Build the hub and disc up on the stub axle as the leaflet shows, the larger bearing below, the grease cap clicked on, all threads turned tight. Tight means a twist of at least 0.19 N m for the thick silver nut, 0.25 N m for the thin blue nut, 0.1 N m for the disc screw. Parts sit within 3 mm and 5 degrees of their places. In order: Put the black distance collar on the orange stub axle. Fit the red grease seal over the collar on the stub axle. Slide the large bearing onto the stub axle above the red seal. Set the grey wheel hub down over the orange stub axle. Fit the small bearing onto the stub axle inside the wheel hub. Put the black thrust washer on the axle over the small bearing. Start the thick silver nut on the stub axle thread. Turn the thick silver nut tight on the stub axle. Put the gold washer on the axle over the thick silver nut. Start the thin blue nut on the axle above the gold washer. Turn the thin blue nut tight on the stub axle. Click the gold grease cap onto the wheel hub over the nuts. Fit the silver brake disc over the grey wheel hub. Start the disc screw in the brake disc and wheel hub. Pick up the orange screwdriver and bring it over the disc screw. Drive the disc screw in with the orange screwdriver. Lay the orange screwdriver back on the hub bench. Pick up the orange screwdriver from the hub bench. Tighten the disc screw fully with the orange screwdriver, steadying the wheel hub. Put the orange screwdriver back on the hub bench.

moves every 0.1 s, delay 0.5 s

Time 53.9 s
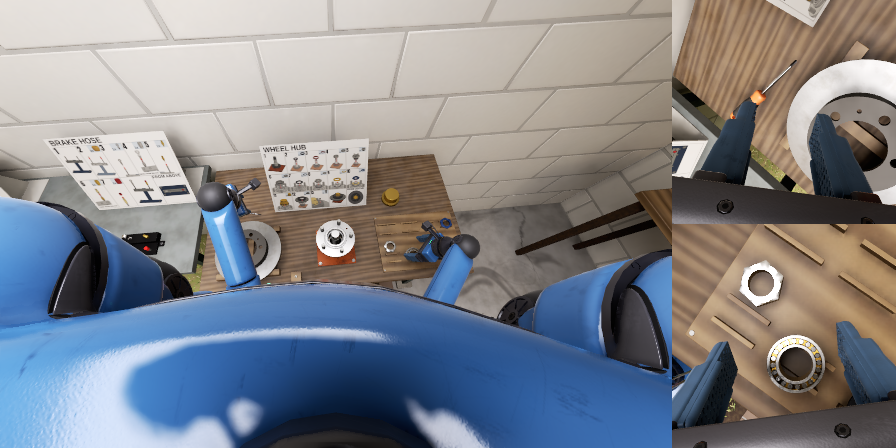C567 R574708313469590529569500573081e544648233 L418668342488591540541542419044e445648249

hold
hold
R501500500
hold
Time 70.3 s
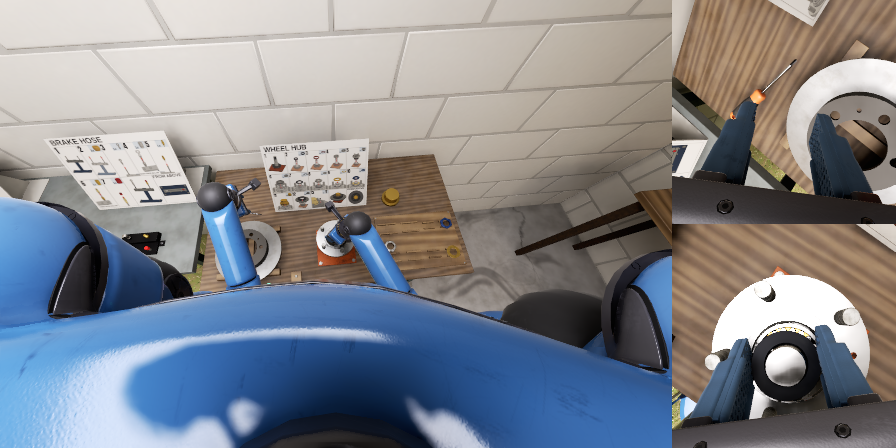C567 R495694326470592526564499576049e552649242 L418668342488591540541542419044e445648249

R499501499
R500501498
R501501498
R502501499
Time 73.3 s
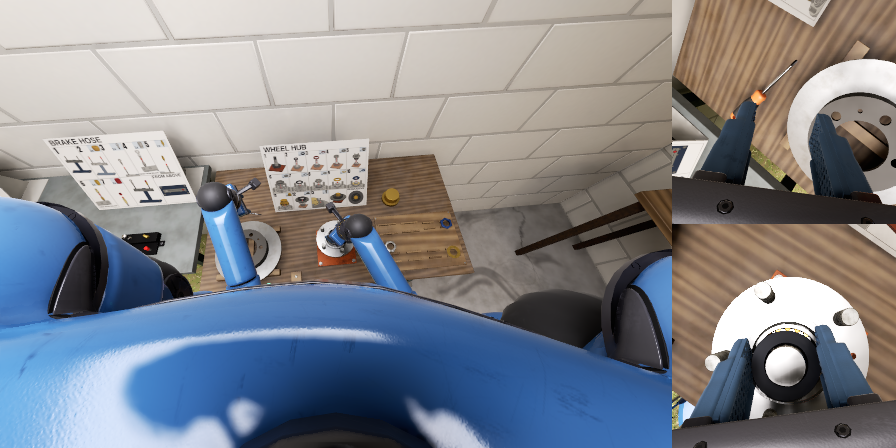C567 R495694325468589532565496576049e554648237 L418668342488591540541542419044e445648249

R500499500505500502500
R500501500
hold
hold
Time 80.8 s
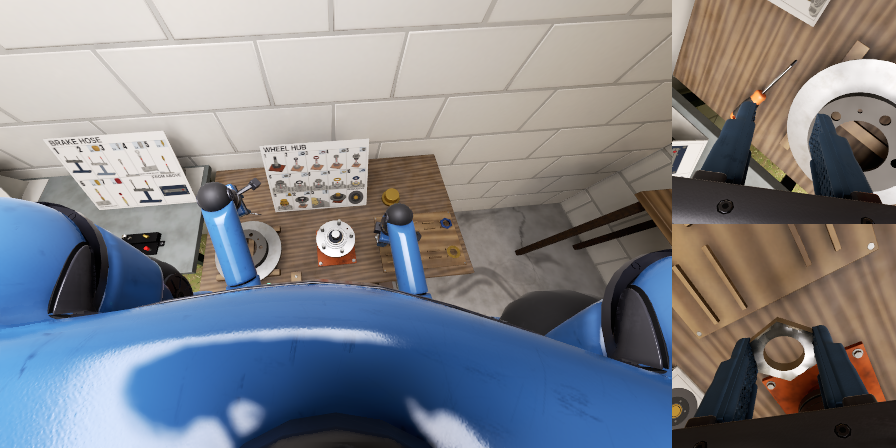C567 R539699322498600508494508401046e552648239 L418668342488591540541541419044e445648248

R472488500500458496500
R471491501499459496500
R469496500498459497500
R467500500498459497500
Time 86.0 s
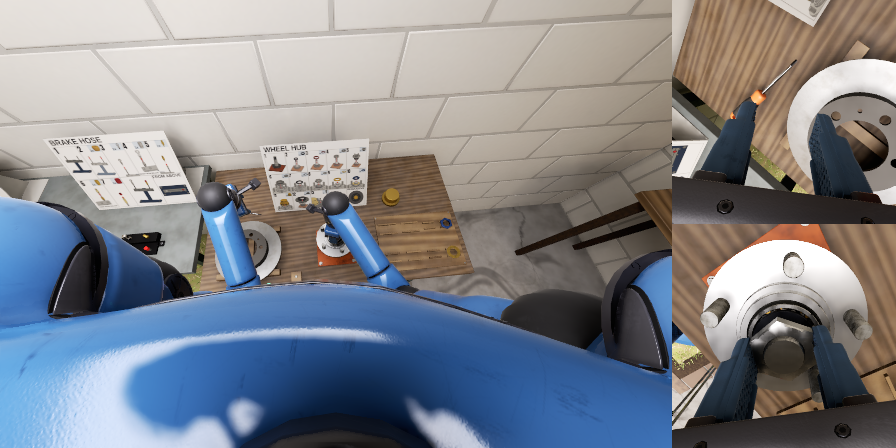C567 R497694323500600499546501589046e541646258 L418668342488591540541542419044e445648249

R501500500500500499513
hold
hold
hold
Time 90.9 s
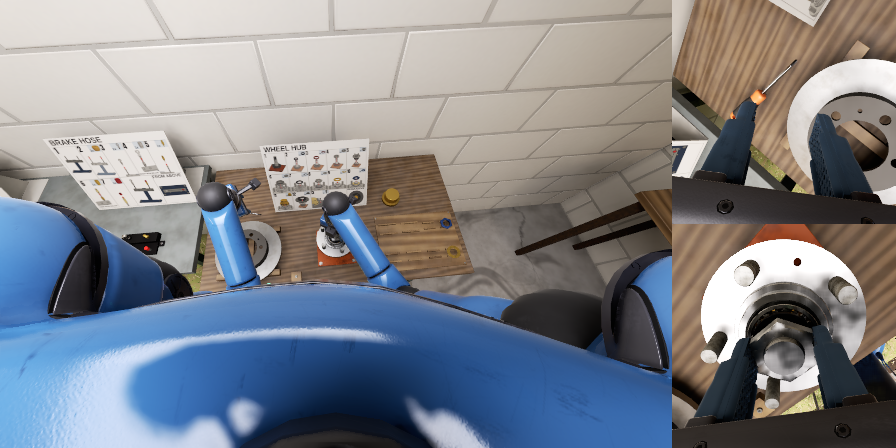C567 R498694324500600500576500435046e541647258 L418668342488591540541541419044e445648249

R500500501500556500500
R500500501500557499500
R500500501500557499500
R500500501500557500500
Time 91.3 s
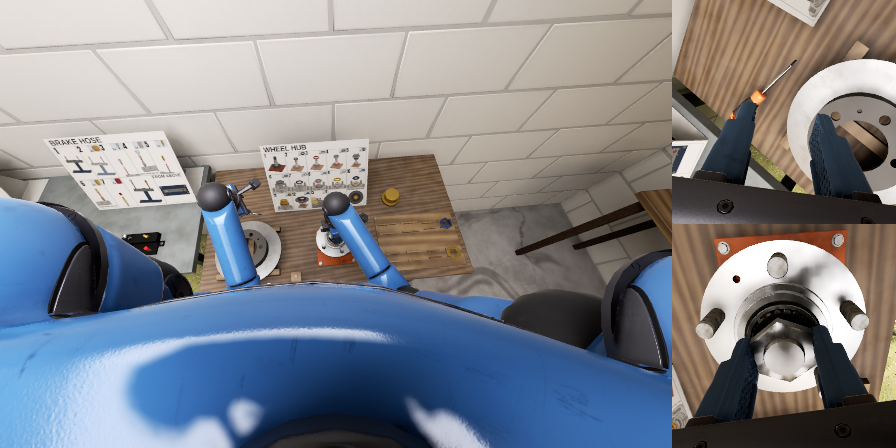C567 R498694323500600500499500400046e541647257 L418668342488591540541542419044e445648249

R500500501500557499500
R500500502500557499500
R501500502500557500500
R501500502500557500500
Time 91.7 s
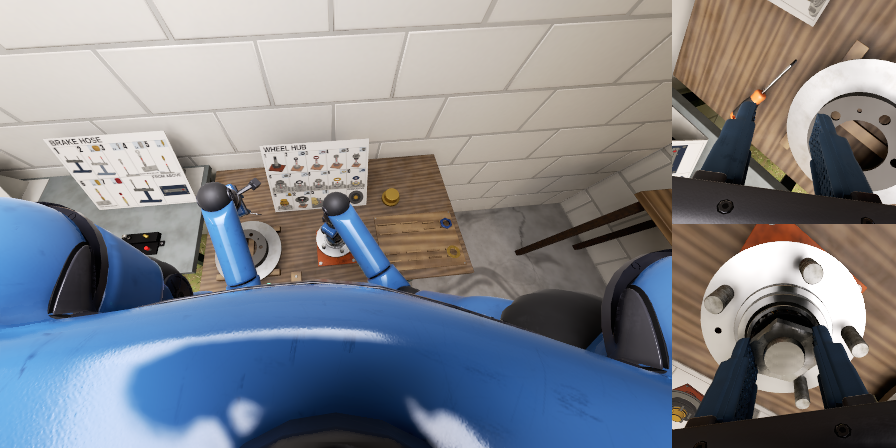C567 R498694323500600500423500437046e541647258 L418668342488591540541542419044e445648249

R501500502500557499500
R501500502500557500500
R501500501500557500500
R502500501499557500500
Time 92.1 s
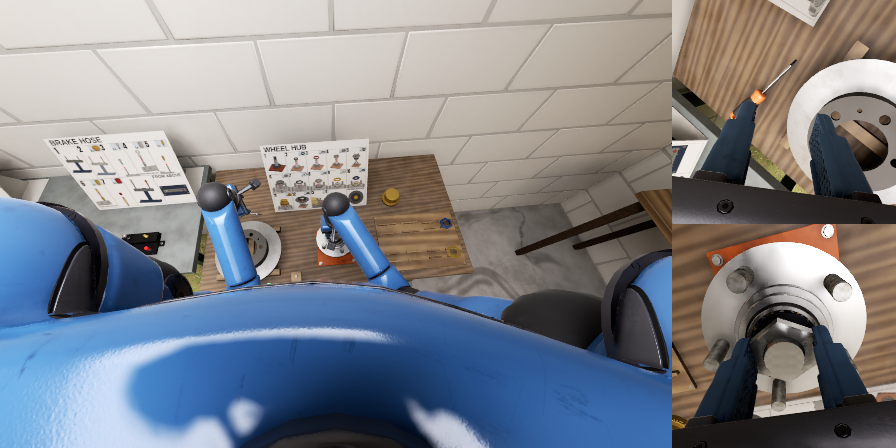C567 R497694323500600500402500518046e541647258 L418668342488591540541542419044e445648249

R502500501499557500500
R502500501500557500500
R502500501500557500500
R502500500499553500500
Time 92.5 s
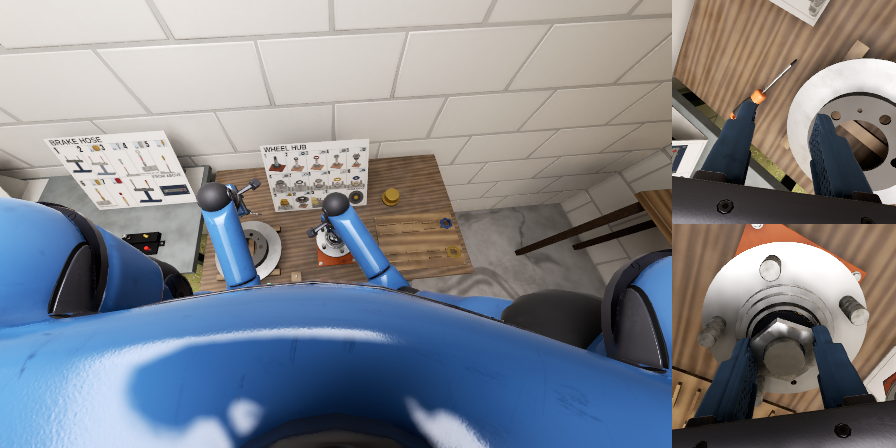C567 R497695323500600500441500581046e542647257 L418668342488591540541542419044e445648249

R502500500499533500500
R502500500499511500500
hold
hold
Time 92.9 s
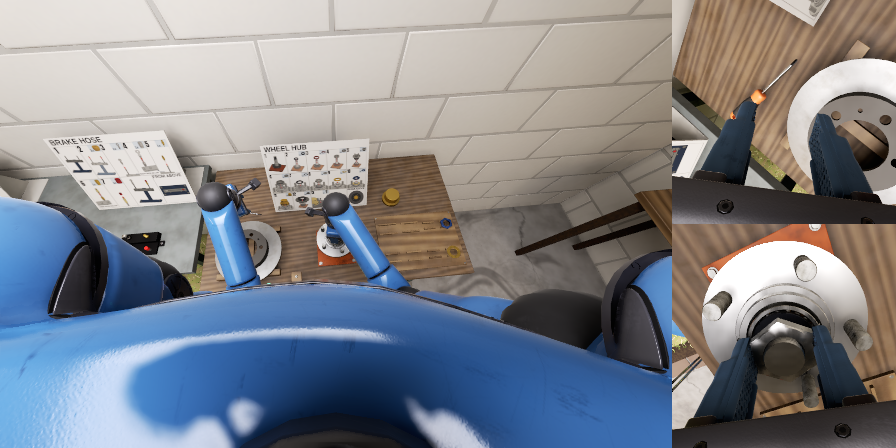C567 R498695324500600500535500594046e542647257 L418668342488591540541541419044e445648249

R502500500499500500513
hold
hold
hold
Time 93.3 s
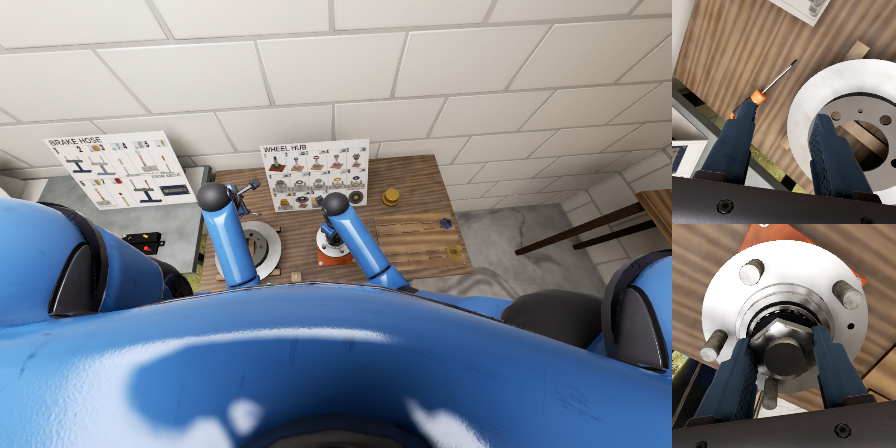C567 R498695324500600500569500572046e542647257 L418668342488591540541541419044e445648249

hold
R500499500500500500500
R499499500500487500500
R499500499500464500500
R500500500500448500500
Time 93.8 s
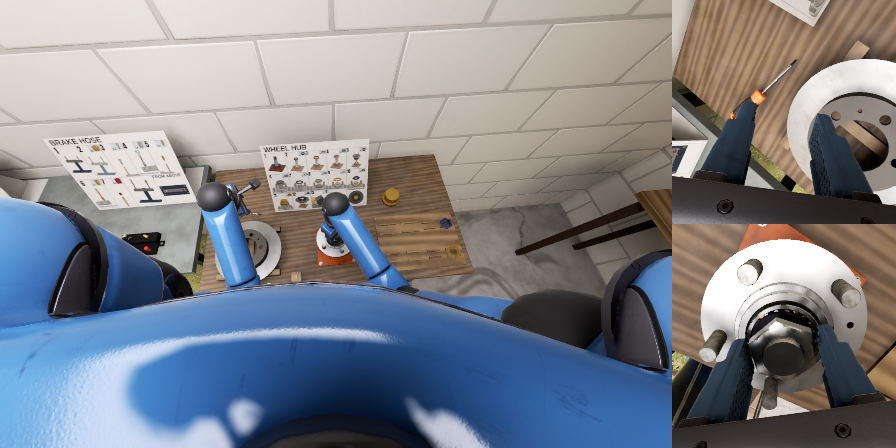C567 R498695324500600500569500572059e541647257 L418668342488591540541542419044e445648249

R500500500500443500500
R500500500500443500500
R500500500500443500500
R500499500500443500500
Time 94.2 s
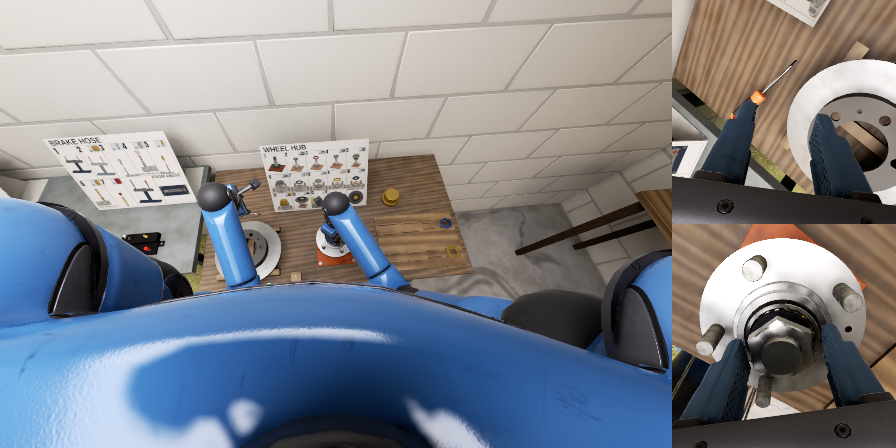C567 R498695324500600500549500587059e541647257 L418668342488591540541541419044e445648249

R500499500500444500500
R500500499499444500500
R500500499499443500500
R500500500500443501500
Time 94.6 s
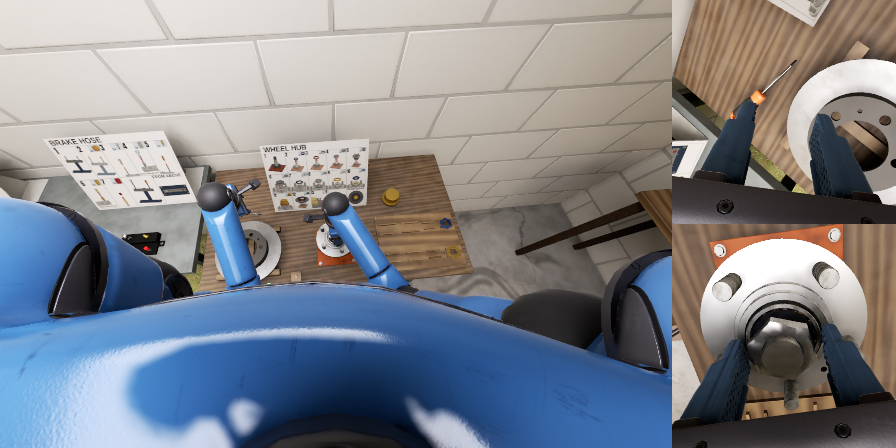C567 R498695324500600500464500593059e541647257 L418668342488591540541542419044e445648248

R500500500500443501500
R501500500500443500500
R500499500500443500500
R500499500500444500500
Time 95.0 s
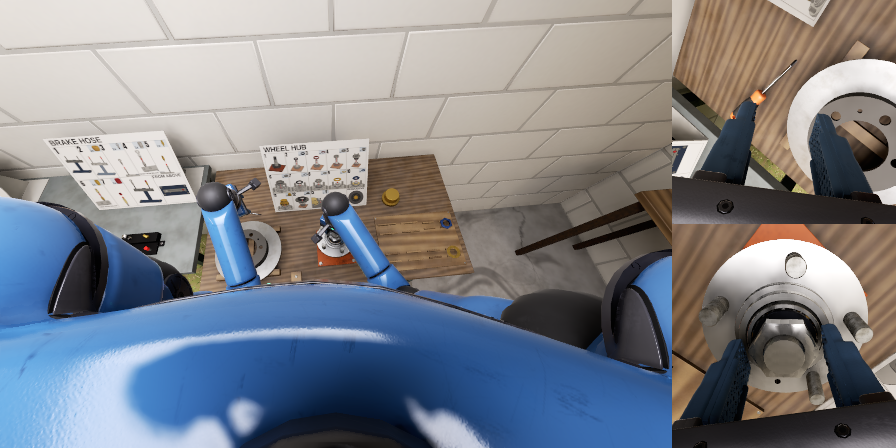C567 R498695323500600500405500533059e541647258 L418668342488591540541542419044e445648249

R500500500500444500500
R500500500500443500500
R500500500500443500500
R500500500500443500500
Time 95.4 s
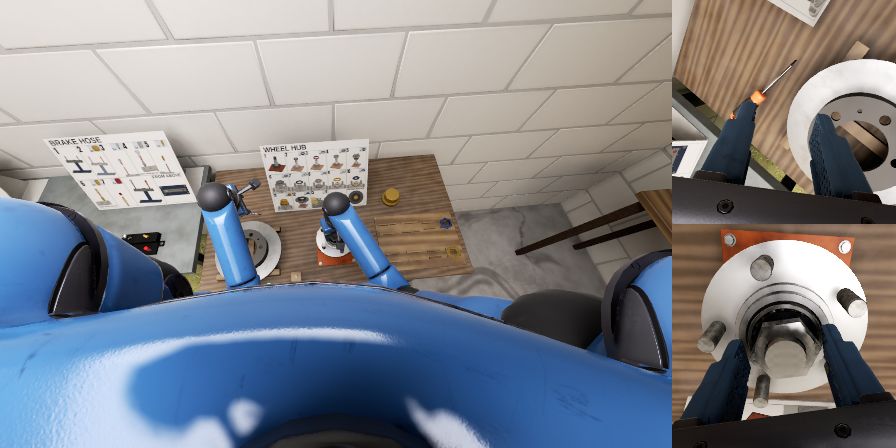C567 R498695323500600500414500448059e541647257 L418668342488591540541542419044e445648249

R500500500500443500500
R500499500500443500500
R500499500500444500500
R500500500500444501500
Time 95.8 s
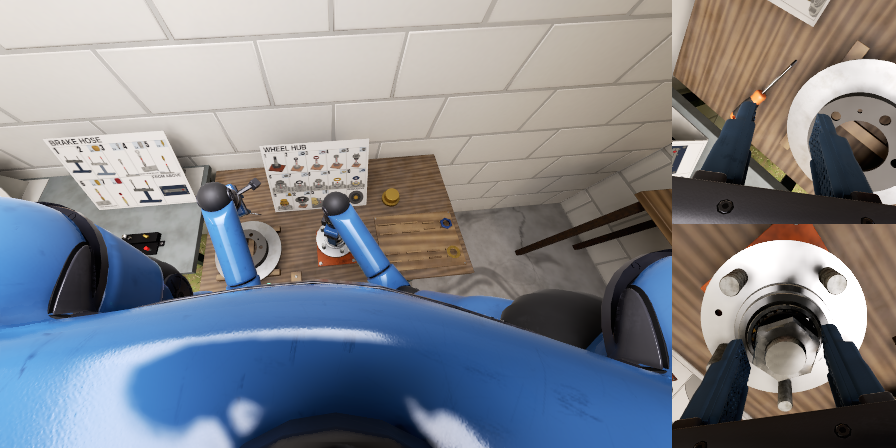C567 R498695324500600500484500401059e541647258 L418668342488591540541542419044e445648249

R500500500500443501500
R500500500500456500478
R500500500500480500500
R500499500500495500500
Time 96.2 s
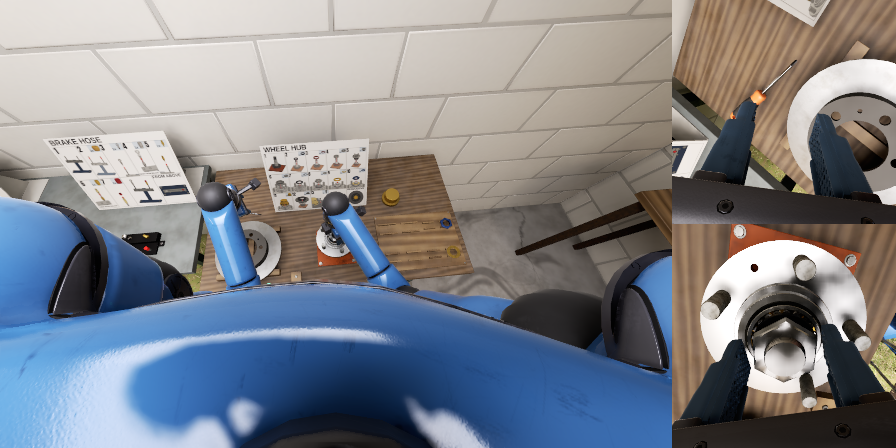C567 R498695324500600500557499418059e541647258 L418668342488591540541542419044e445648249

hold
hold
hold
R500500499500513500500
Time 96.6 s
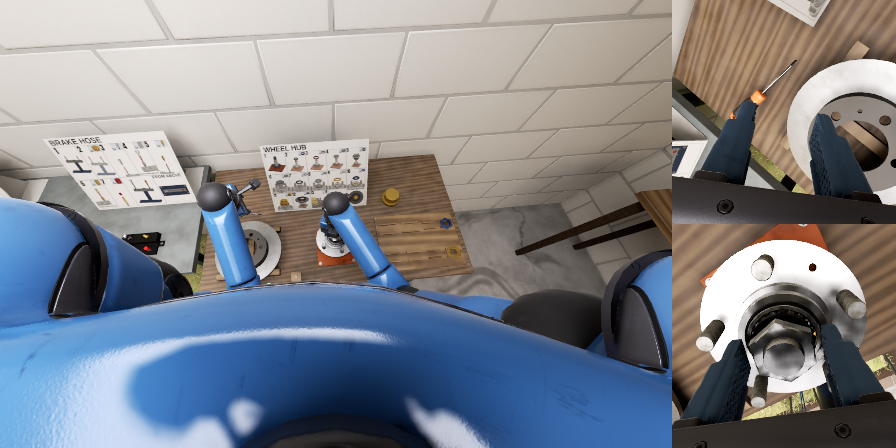C567 R498695324500600500597500475059e541647258 L418668342488591540541542419044e445648249

R500500499500536500500
R500500499500552500500
R500500499500556499500
R500500500500557499500
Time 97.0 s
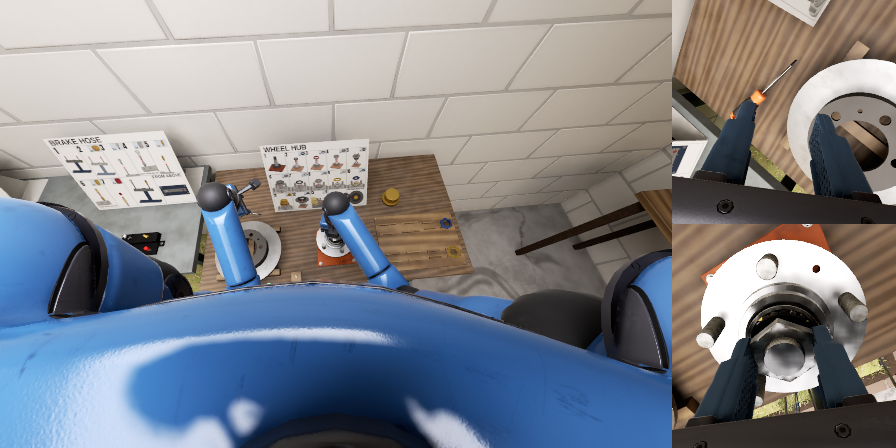C567 R498695324500600500597500477046e541647258 L418668342488591540541541419044e445648248

R500500500500557499500
R500500500500557499500
R500500500500557499500
R500500501500557499500
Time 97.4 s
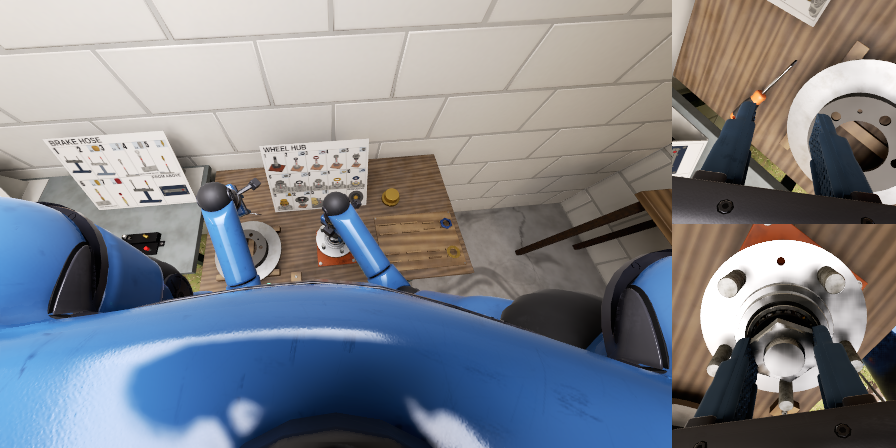C567 R498695323500600500568500427046e541647257 L418668342488591540541542419044e445648248

R500500501500557499500
R500500501500557499500
R500500501499556499500
R500500502499557500500
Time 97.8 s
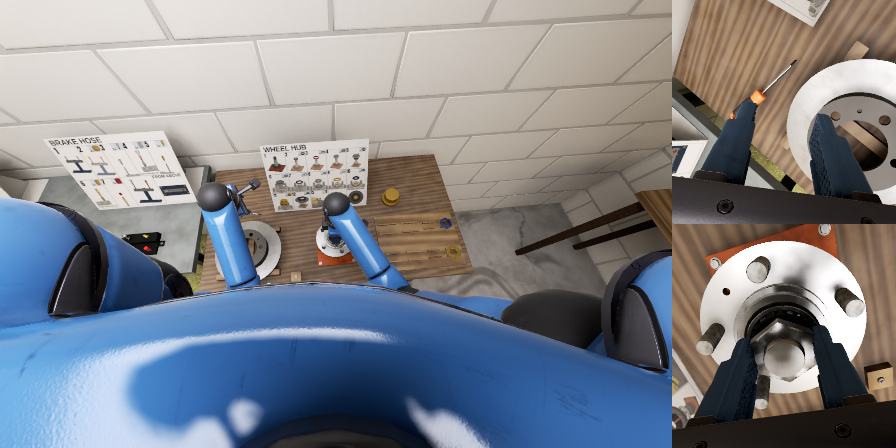C567 R498695323500600500477500403046e541647257 L418668342488591540541542419044e445648249

R500500502500557500500
R500500502500557500500
R501500502500557500500
R501500502500557500500
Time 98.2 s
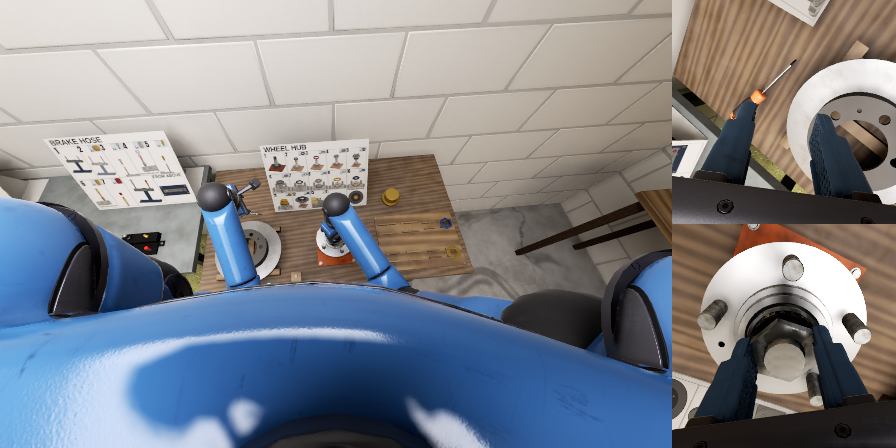C567 R498695323500600500411500454046e541647257 L418668342488591540541542419044e445648249

R501500502500557500500
R501500502500557500500
R502500502500557500500
R502500501500557500500
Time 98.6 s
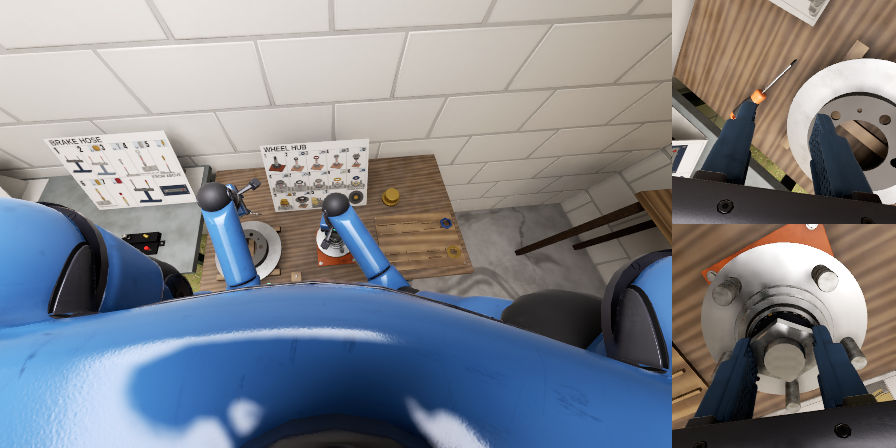C567 R498695323500600500408500539046e542647257 L418668342488591540541542419044e445648249

R502499501500557500500
R502499501500557500500
R502499501500557500500
R502499500500544500500
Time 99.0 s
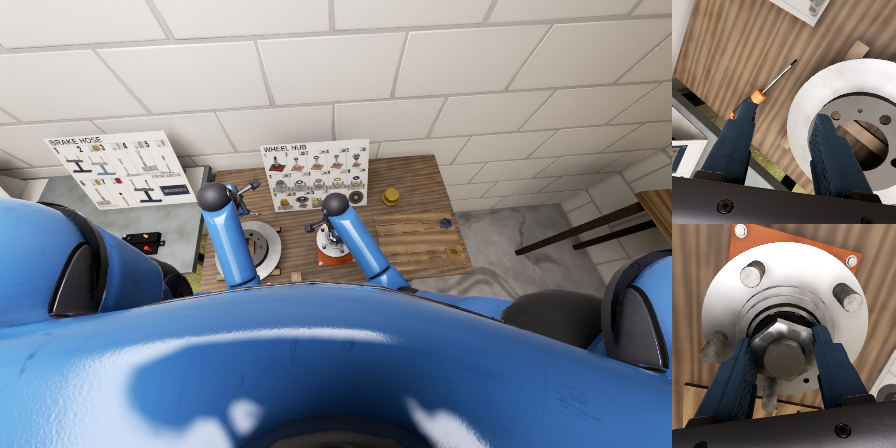C567 R497695323500600500471500596046e541647257 L418668342488591540541542419044e445648249

R502499500500521500500
hold
hold
R502499500500500500513
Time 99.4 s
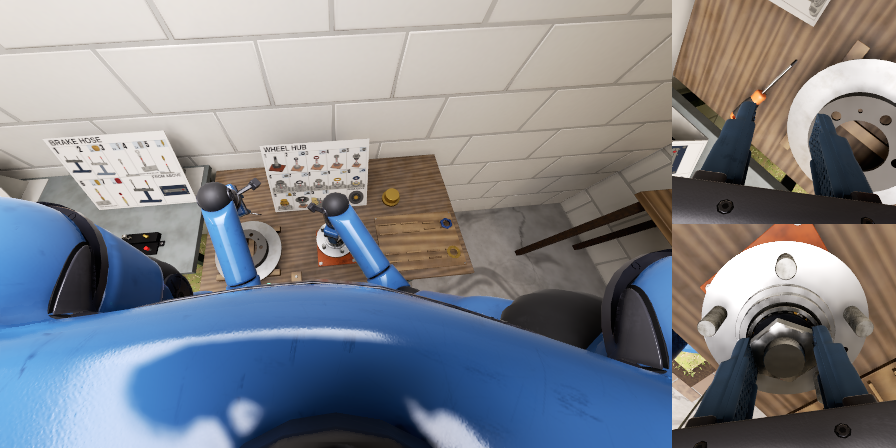C567 R497695323500600500555500584046e541647257 L418668342488591540541541419044e445648248

hold
hold
hold
hold
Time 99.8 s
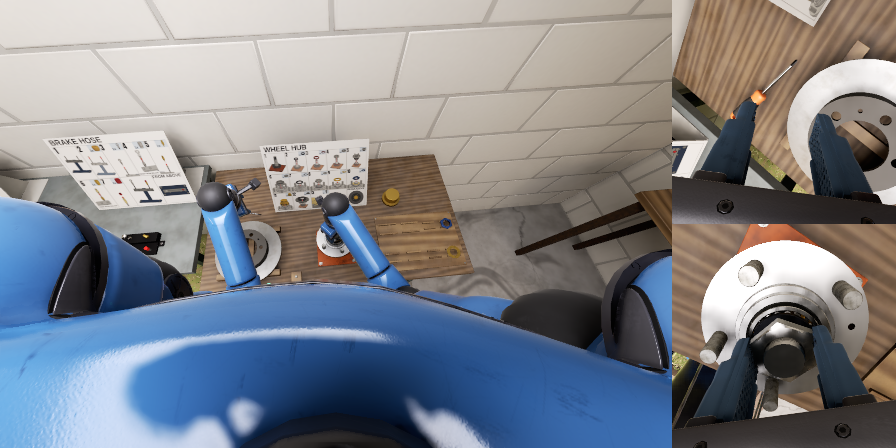C567 R497695323500600500569500572046e541647257 L418668342488591540541541419044e445648248

hold
R500500500500495500500
R499500500500475500500
R500500500500455500500
R500500500500446500500
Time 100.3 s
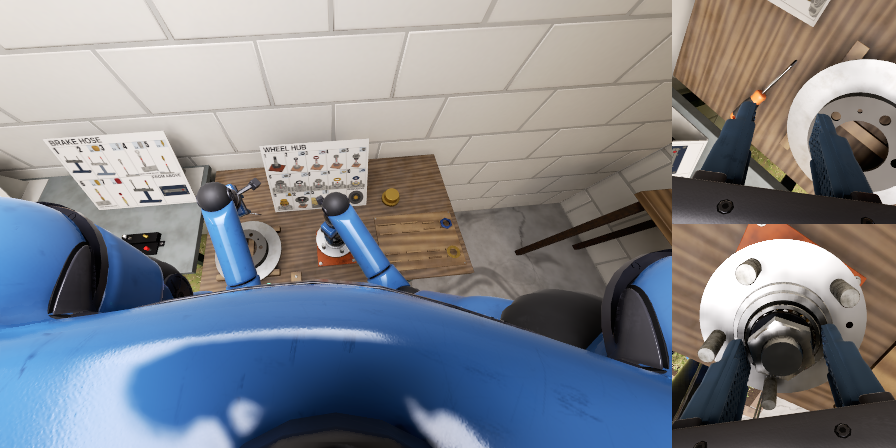C567 R498695324500600500569500572059e541647257 L418668342488591540541542419044e445648249

R500500499500443500500
R500500499500443500500
R500499500500443500500
R500499500499443500500
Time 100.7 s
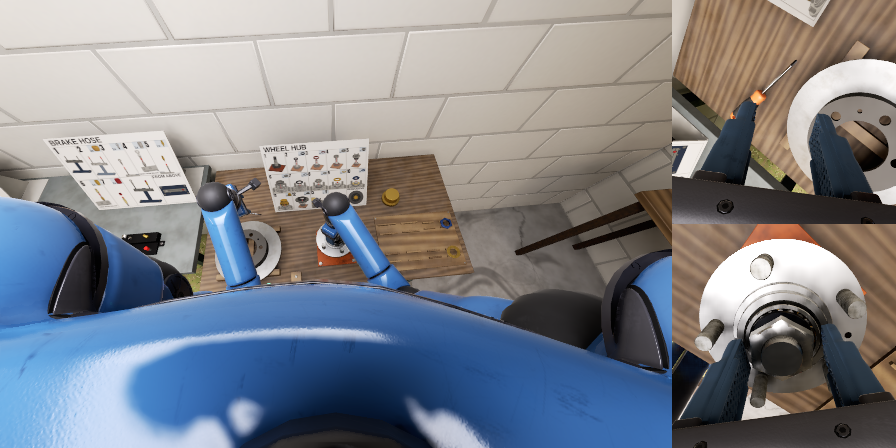C567 R498695324500600500539500592059e541647257 L418668342488591540541541419044e445648248

R500500500499443500500
R500500500500443500500
R500500500500443500500
R500500500500443500500
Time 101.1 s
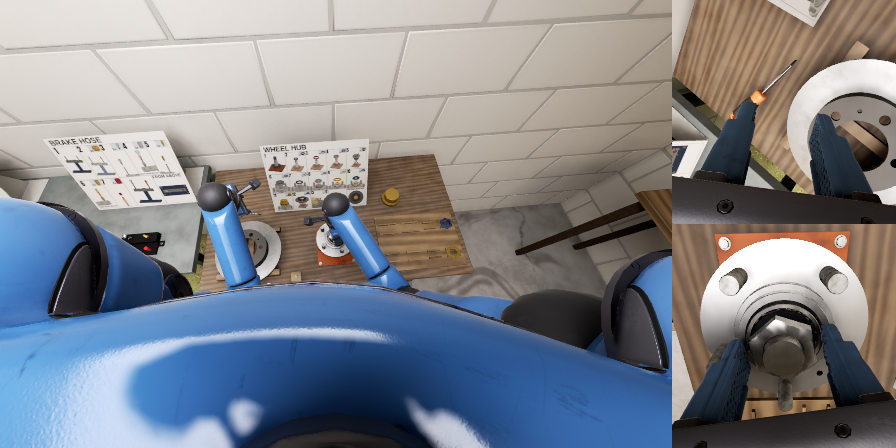C567 R498695323500600500455500589059e541647257 L418668342488591540541542419044e445648249

R500499500500443500500
R500499500500443500500
R500500500500443500500
R500500500500444500500
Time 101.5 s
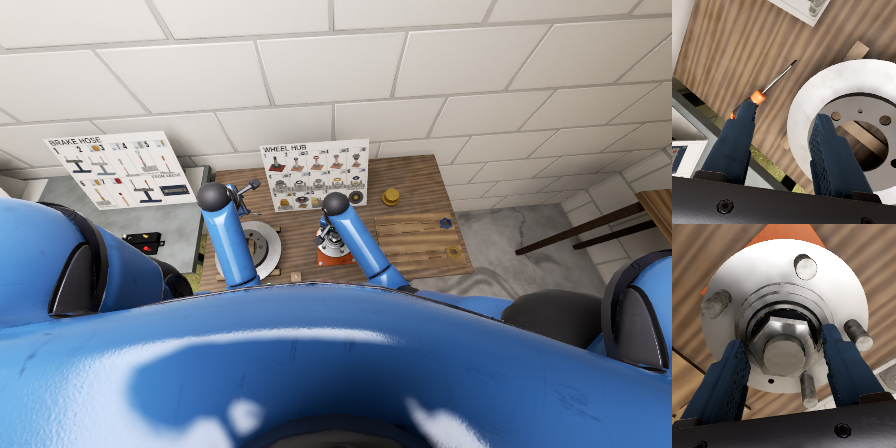C567 R498695323500600500405500533059e541647257 L418668342488591540541541419044e445648248

R500500500500444500500
R500500500499443500500
R500500499499443500500
R500499500500443501500
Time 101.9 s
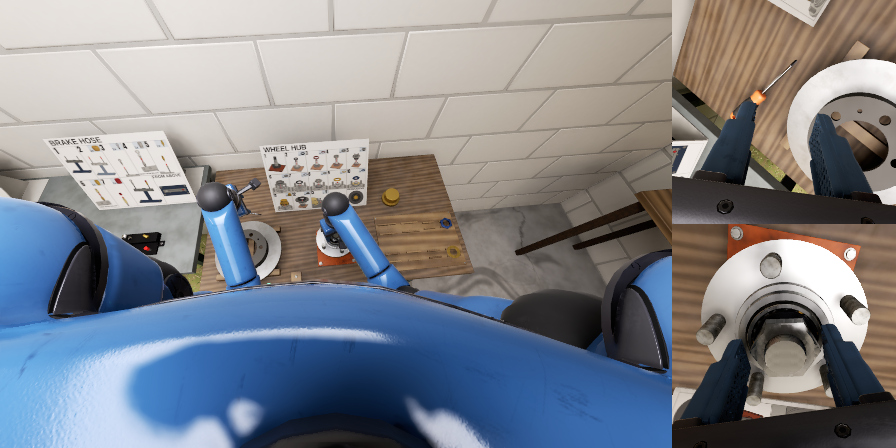C567 R498695324500600500421500439059e541647257 L418668342488591540541542419044e445648249

R500499500500444501500
R500500500500444500500
R500500500500443500500
R500500500500443500500
